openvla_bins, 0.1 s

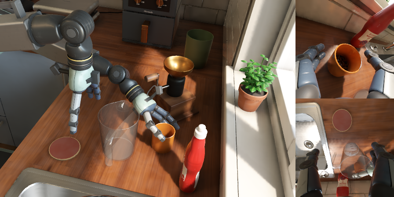R -175 32 784, -7 78 62, 22 -59 78, 126, tips 0 -75 146, 12 74 147, -12 74 147. L 63 106 897, 64 75 -17, -40 14 -91, 100, tips 0 59 145, 12 -58 147, -12 -58 147. Camera 693, 7 -78 -62

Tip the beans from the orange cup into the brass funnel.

128 128 128 128 128 128 255 128 128 128 128 128 128 128 128 128 126 128 128 131 134 130 203 128 128 128 128 128 128 128 128 128
